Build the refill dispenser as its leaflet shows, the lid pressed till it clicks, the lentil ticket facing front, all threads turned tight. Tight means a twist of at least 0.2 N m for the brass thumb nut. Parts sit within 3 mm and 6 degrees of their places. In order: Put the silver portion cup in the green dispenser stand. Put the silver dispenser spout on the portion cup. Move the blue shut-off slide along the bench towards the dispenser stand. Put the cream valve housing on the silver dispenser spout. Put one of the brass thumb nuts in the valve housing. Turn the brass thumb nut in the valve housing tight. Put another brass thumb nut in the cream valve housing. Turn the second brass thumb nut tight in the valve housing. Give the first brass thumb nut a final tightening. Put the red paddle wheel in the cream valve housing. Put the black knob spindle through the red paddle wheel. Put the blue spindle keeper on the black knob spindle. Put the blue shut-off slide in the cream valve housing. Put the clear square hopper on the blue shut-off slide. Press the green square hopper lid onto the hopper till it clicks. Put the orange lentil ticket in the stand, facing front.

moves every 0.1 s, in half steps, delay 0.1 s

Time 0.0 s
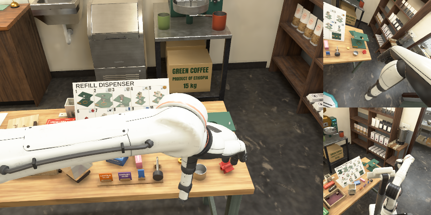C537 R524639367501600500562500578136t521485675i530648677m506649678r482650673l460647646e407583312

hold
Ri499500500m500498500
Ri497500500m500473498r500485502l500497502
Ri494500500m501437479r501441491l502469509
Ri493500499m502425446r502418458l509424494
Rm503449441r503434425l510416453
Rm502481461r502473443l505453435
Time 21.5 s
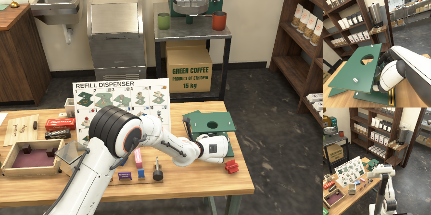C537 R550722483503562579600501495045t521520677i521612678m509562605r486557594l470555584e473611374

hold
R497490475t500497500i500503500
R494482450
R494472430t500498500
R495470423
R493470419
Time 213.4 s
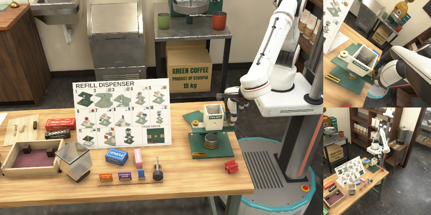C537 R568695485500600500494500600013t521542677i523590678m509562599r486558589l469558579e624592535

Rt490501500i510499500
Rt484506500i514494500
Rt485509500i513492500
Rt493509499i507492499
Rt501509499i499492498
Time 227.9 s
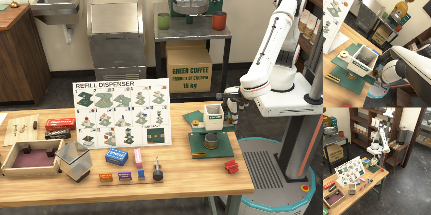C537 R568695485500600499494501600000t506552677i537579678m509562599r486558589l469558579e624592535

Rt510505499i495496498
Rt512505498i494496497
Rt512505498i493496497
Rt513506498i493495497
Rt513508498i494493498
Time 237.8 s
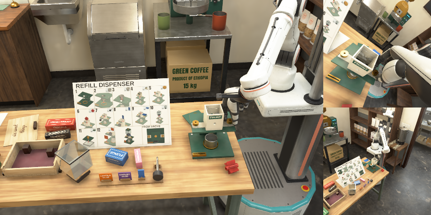C537 R568696485499600499494501600000t504552677i538579678m509563607r487558596l470556585e624592535

Rt510504500i496496498
Rt510504499i495496498
Rt511504499i493496498
Rt512505498i493496497
Rt512506498i493495497
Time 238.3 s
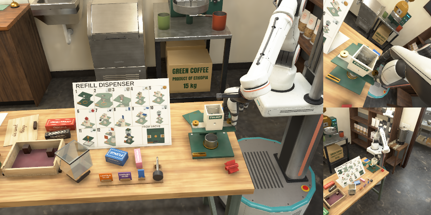C537 R568696485499600499494501600005t511547677i531584679m509563607r487558596l470556585e624592535

Rt510507498i494494498
Rt509508498i496493498
Rt504498500i498502500
Rt502495500i499505500
Rt501495500i500505500
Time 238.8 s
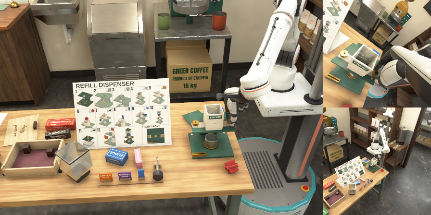C537 R568696485499600499494501600012t521543677i522589678m509563607r487558596l470556585e624592535

Rt495497500i504503500
Rt488501500i511499500
Rt483506500i515494500
Rt486509500i514492500
Rt493509499i506492499
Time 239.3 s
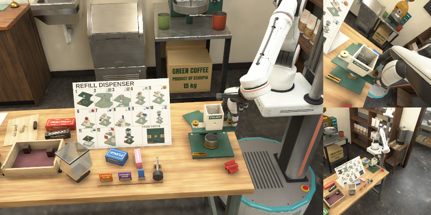C537 R568696485499600499494501600008t503545678i539586679m509563607r487558596l470556585e624592535

Rt502510499i499491499
Rt508510499i495490498
Rt509506500i495493499
Ri496496499
Rt508503499i496496498
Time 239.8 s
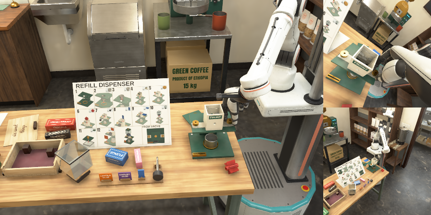C537 R568696485499600499494501600000t505553677i537579678m509563607r487558596l470556585e624592535

Rt509503499i495497498
Rt511503499i494497498
Rt512504499i493497498
Rt512505498i493495497
Rt512507498i494494498
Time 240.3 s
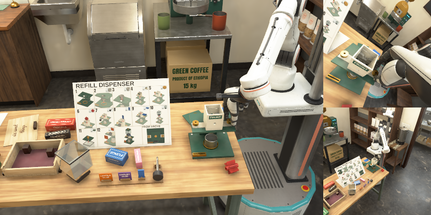C537 R568696485499600499494501600007t513546677i528585679m509563607r487558596l470556585e624592535

Rt511508498i495493498
Rt505499500i496501500
Rt503497500i498503500
Rt501495500i499505500
Rt498496500i502504500
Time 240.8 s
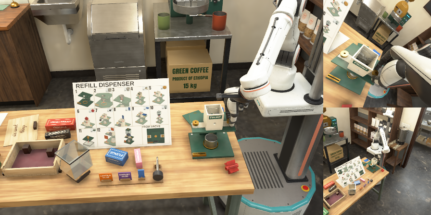C537 R568696485499600499494501600012t521542677i522589679m509563607r487558596l470556585e624592535

Rt491499500i509501500
Rt485505500i515496500
Rt484509500i515492500
Rt490509499i509491499
Rt499509499i502492499
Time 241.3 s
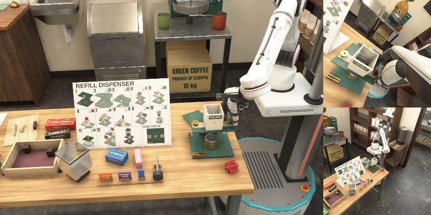C537 R568696485499600499494501600007t503546678i539586679m509563607r487558596l470556585e624592535

Rt506509499i496491498
Rt508509500i494491498
Rt508505500i496495499
Rt508504500i496496499
Rt509504499i495496498
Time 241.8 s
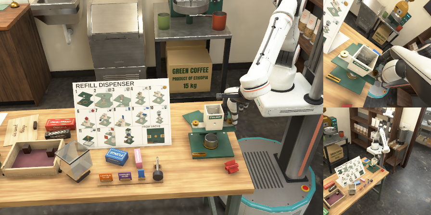C537 R568696485499600499494501600000t505552677i537580679m509563607r487558596l470556585e624592535

Rt510503499i494496498
Rt512504498i494496497
Rt513505498i493495497
Rt513507498i493494497
Rt511508498i494493498
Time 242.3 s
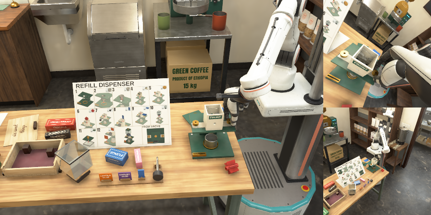C537 R568696485499600499494501600008t516545677i526586678m509563607r487558596l470556585e624592535

Rt508509498
Rt503498500i498502500
Rt501495500i499505500
Rt500495500i501505500
Rt494497500i506503500
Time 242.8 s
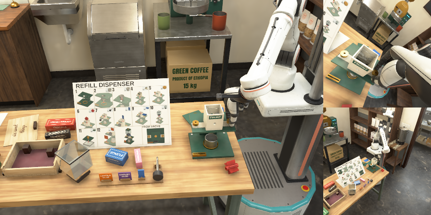C537 R568696485499600499494501600015t521541677i522591679m509563607r487558596l470556585e624592535

Rt487502500i512498500
Rt483507500i515493500
Rt486509500i512492500
Rt495509499i504492499
Rt504510499i498491498
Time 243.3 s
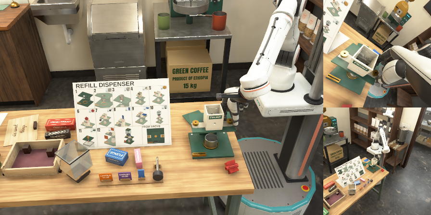C537 R568696485499600499494501600005t501547678i540584679m509563607r487558596l470556585e624592535

Rt509510499i495490498
Rt509505500i496494499
hold
Rt509503499i496497498
Rt509503499i494497498
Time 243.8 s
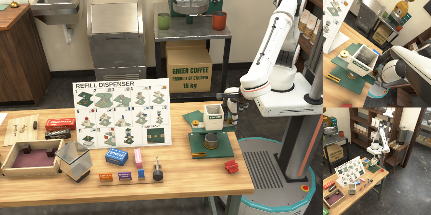C537 R568696485499600499494501600000t506551677i536580678m509563607r487558596l470556585e624592535

Rt510503499i493497498
Rt511504499i493496498
Rt512505498i493495498
Rt512507498i494494498
Rt511508498i496493498
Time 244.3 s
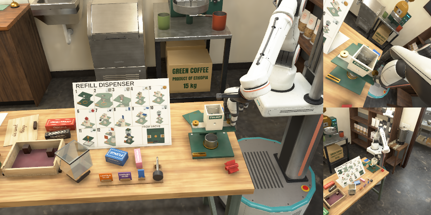C537 R568696485499600499494501600008t516545677i525586679m509563607r487558596l470556585e624592535

Rt505499500i497502500
Rt503496500i499504500
Rt501495500i500505500
Rt496496500i503504500
Rt489500500i510500500
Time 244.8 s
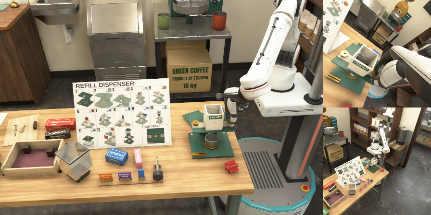C537 R568696485499600499494501600016t520540677i523591679m509563607r487558596l470556585e624592535

Rt484506500i515495500
Rt484509500i514492500
Rt492509499i508492499
Rt501509499i500492498
Rt507510499i495490498
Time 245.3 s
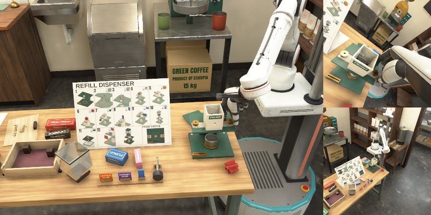C537 R568696485499600499494501600000t502551677i540581678m509563607r487558596l470556585e624592535

Rt508509499i495491498
Rt508505500i496495499
Rt508504500
Rt509503499i495496498
Rt511503499i494497498
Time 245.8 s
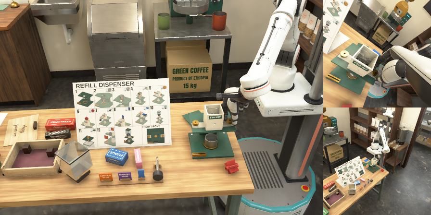C537 R568696485499600499494501600000t506551677i536580678m509563607r487558596l470556585e624592535

Rt512504499i493497498
Rt513505499i493496498
Rt513507498i493494498
Rt511508497i494493497
Rt509509497
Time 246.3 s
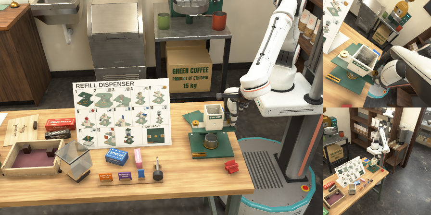C537 R568696485499600499494501600009t519545677i524587679m509563607r487558596l470556585e624592535

Rt502498500i498503500
Rt501495500i500506500
Rt498495500i501505500
Rt492498500i507502500
Rt485503500i513497500
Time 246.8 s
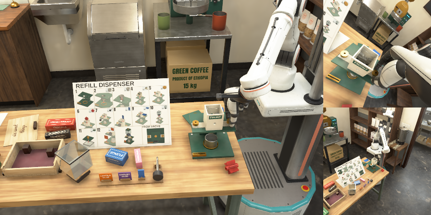C537 R568696485499600499494501600016t518540677i525592678m509563607r487558596l470556585e624592535

Rt484508500i516492500
Rt489510500i511491500
Rt497509499i503492499
Rt505510499i497491498
Rt508509499i494490498
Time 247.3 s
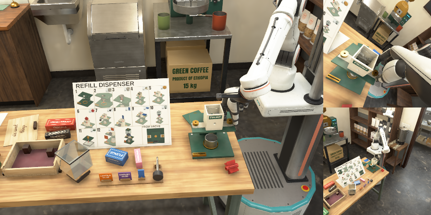C537 R568696485499600499494501600000t503552677i539579678m509563607r487558596l470556585e624592535

Rt508505500i495495499
Rt508504500
Rt509503499i496497498
Rt510503499i495497498
Rt511504499i494497498
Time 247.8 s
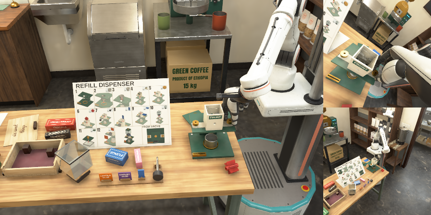C537 R568696485499600499494501600002t508549677i534582678m509563607r487558596l470556585e624592535

Rt511505499i493496498
Rt512506498i493495498
Rt511507498i494494498
Rt510508498i496493498
Rt505498500i497502500
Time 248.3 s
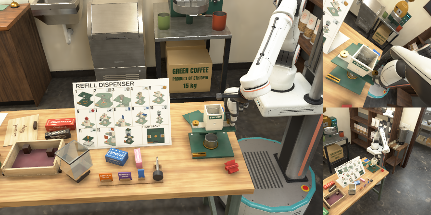C537 R568696485499600499494501600009t518545678i523586679m509563607r487558596l470556585e624592535

Rt503496500i499505500
Rt501495500i500505500
Rt495497500i504503500
Rt488501500i511499500
Rt483506500i515494500
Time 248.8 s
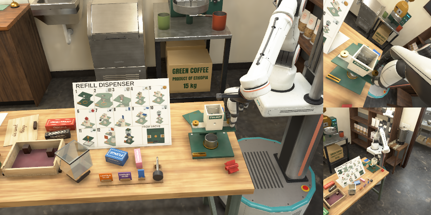C537 R568696485499600499494501600016t515540678i528591679m509563607r487558596l470556585e624592535

Rt485509500i514492500
Rt493509499i506492499
Rt503510499i499491499
Rt508510499i495490498
Rt509506500i495493499
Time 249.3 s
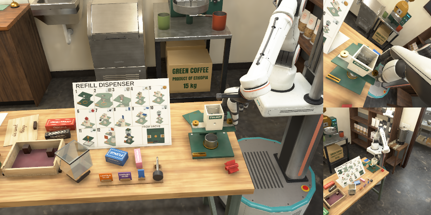C537 R568696485499600499494501600000t503552677i539579678m509563607r487558596l470556585e624592535

Rt508504500i496495498
Rt508504500i496496498
Rt509503499i495496498
Rt511503499i494497498
Rt513504498i493496497
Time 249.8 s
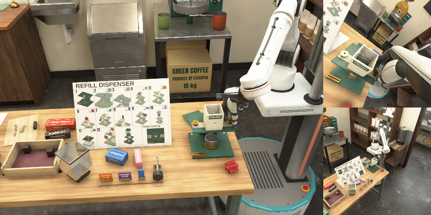C537 R568696485499600499494501600003t508549677i533583679m509563607r487558596l470556585e624592535

Rt513505498i493495497
Rt512507498i493494498
R501498502t511509498i495492498
Rt505499500i497501500
Rt502497500i499503500
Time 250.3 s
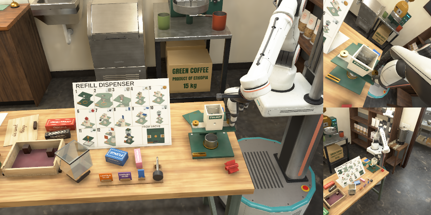C537 R568696485499600499494501600010t520544678i522587679m509563607r487558596l470556585e624592535

Rt501495500i500505500
Rt498496500i502504500
Rt491499500i508501500
Rt485505500i514496500
Rt484509500i515492500
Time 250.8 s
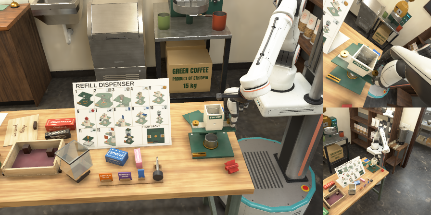C537 R568696485499600499494501600014t511541678i532590679m509563607r487558596l470556585e624592535

Rt490509499i509491499
Rt499509499i502492499
Rt506510499i496491498
Rt508509499i495491498
Rt508505500i496495499
